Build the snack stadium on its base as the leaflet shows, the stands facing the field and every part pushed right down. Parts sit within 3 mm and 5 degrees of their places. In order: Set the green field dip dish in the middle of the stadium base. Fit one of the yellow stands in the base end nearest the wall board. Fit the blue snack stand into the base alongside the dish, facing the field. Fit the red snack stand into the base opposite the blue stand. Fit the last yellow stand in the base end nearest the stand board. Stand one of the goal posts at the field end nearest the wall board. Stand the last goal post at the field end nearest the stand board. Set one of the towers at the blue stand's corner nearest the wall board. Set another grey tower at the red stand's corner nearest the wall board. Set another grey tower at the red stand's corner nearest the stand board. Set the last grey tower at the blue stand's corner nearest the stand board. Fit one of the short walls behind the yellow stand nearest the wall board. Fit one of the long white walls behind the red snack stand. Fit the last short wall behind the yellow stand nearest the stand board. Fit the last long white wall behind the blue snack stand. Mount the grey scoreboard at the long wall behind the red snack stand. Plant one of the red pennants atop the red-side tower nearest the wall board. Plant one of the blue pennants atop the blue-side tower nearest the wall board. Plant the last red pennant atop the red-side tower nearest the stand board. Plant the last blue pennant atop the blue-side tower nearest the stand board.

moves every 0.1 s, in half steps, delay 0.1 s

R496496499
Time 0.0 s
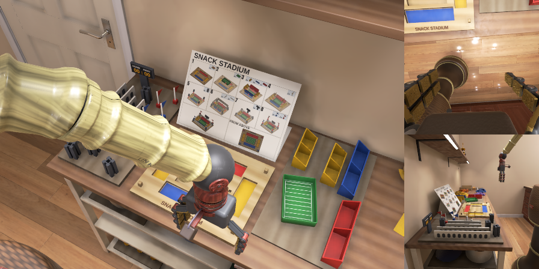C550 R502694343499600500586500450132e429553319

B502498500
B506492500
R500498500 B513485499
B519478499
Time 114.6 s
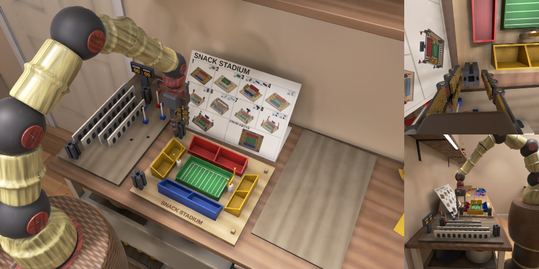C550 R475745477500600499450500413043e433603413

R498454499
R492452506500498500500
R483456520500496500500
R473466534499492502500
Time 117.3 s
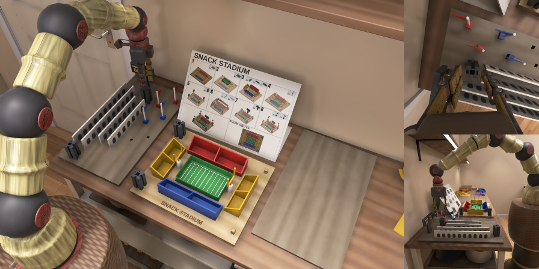C550 R441735526500600500486500401043e416615436

R501496496
hold
R501498496500502500500
R499496498500506500500
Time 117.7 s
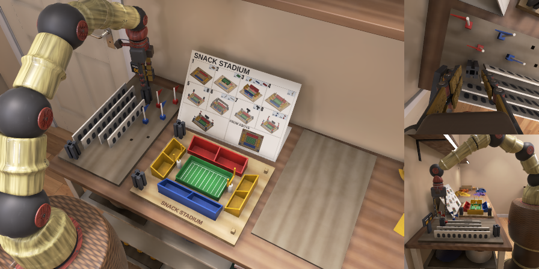C550 R441735526500600500485500401043e416615436

R497498497500512500500
R493502496500518500500
R494516494500518500500
R495530496500514500500
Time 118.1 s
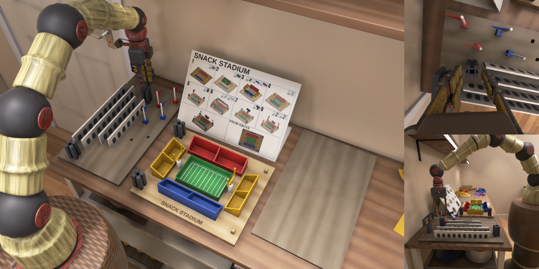C550 R440737526500600499474500403043e416615436

R499540498
R501542498502502501500
R501532496
R501516496
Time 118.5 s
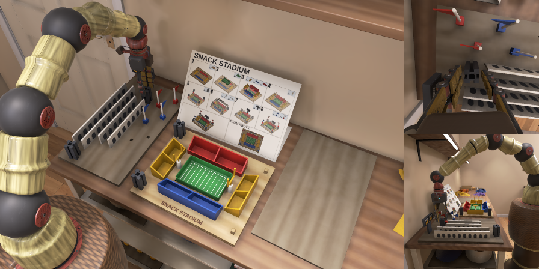C550 R439746526500600499471499404043e416620439

R501502498
hold
R499498496500500500460
R499498496500500500460
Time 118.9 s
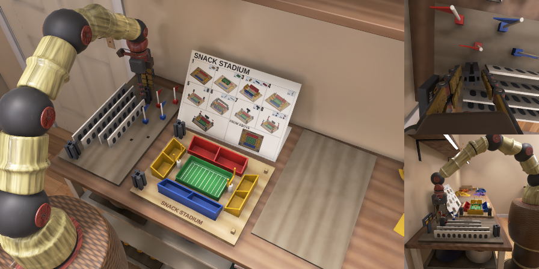C550 R439747526500600500471500404043e416620439

R501496496500500500460
hold
R501496498
R501496498500500500463
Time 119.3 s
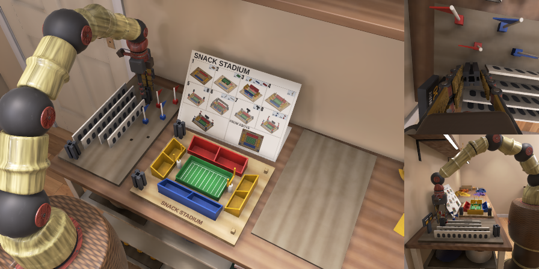C550 R439747526500600500471500404032e416620439

hold
hold
hold
hold
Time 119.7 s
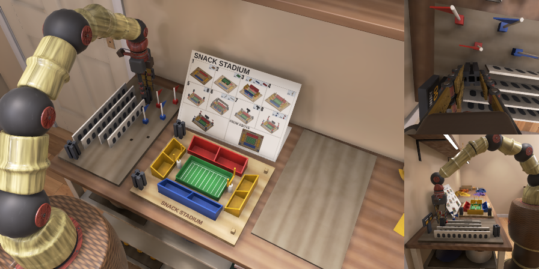C550 R439747526500600499471499404031e416620439

R499472496
R499446496
R504418495
R507408490
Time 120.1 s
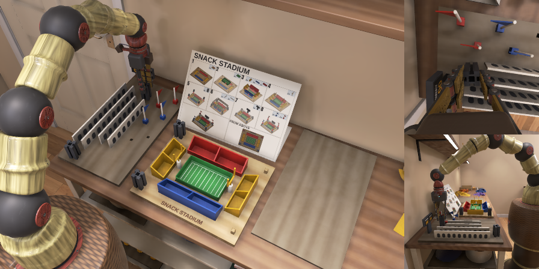C550 R440738526500600500471500404031e416615436

R520404483500502500500
R534414471
R553440456499502502500
R570464444500504500500
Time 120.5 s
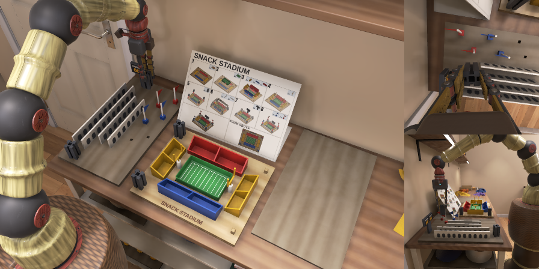C550 R445721522500600500470500404031e416608430

R583482433498506499500
R591486430498506499500
R592490426
R592492424500504500500
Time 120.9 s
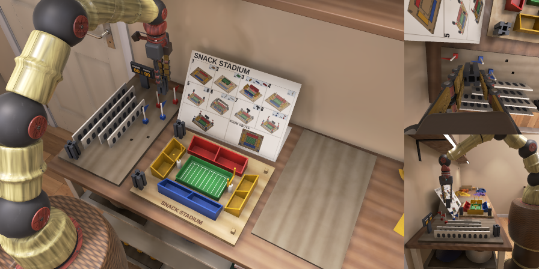C550 R465718505499600500467500406031e425601419

R592494424501506498500
R592496424499506498500
R592496426498506499500
R592498426498506499500
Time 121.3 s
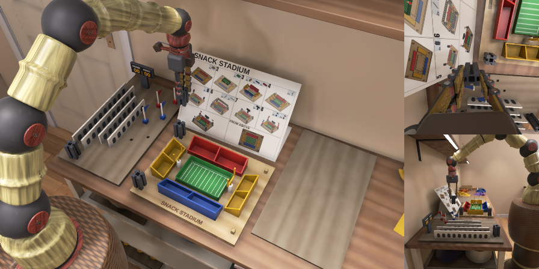C550 R484717489499600500463500407031e433598411

R594500426
R594500426499504498500
R592500426501506498500
R590504425500506500500
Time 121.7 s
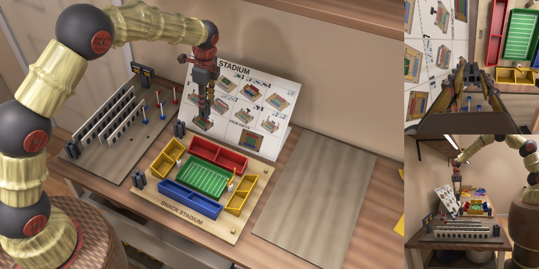C550 R502718475499600500460500408031e439598406

R591508423498506499500
R592510426499506498500
R591514428499506498500
R591518428
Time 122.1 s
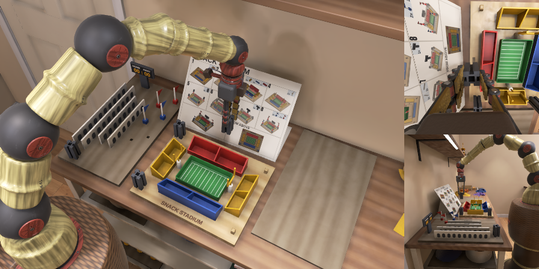C550 R524721457499600500455500411031e452601398

R589524427501504498500
R589528429501506498500
R581534433499506498500
R571540440499504498500
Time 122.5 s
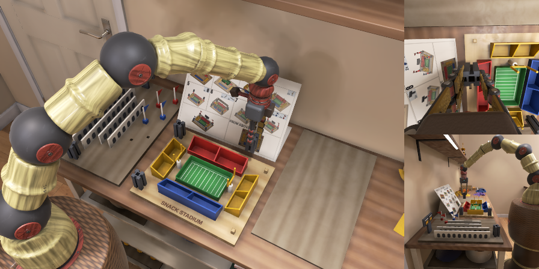C550 R544728441499600500452499412031e464608393

R554544454
R539544470501502498500
R520534483
R507518492
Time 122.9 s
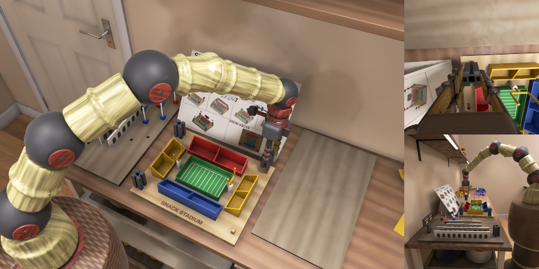C550 R553738433499600500451500413031e471616391

R499504498
hold
hold
hold
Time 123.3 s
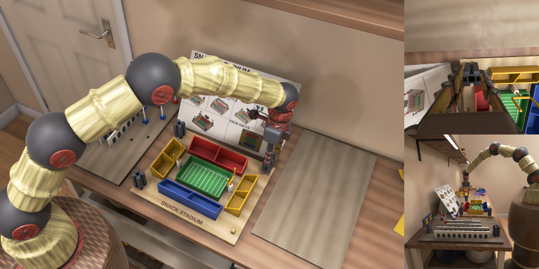C550 R553739433500600500451500413031e472616391

R498498499
hold
R496496501
R493496502
hold
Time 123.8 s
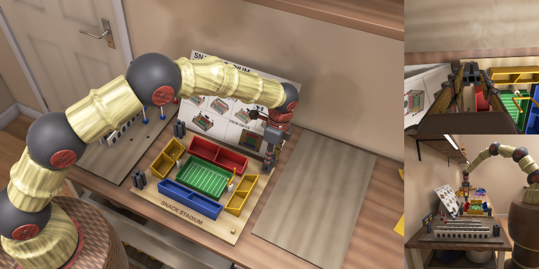C550 R553739433499600500451500413031e472616392

R496496501
hold
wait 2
R496500499500502500500
R496502499
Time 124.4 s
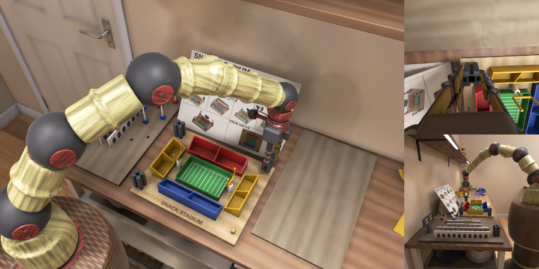C550 R553739434499600500450500413031e472616392

R496506499
R499506498
R499508498
R496506499
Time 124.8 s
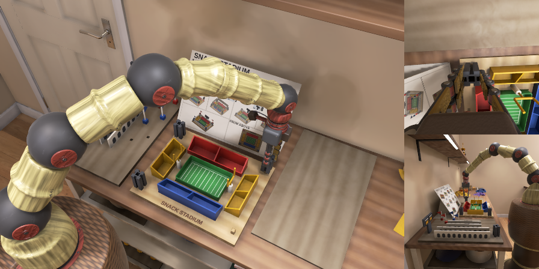C550 R553741433499600500450500413031e472618392

R496508499
R496508499
R498508499
R498508499
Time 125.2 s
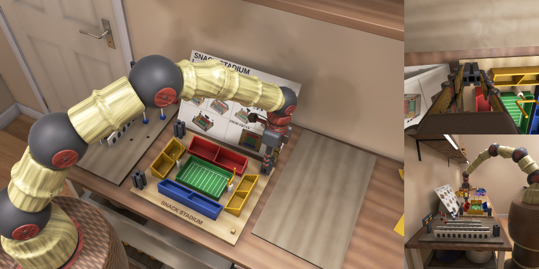C550 R553744433499600500450500413031e473619392

R496508499
R496506499
R496506499
R498506499
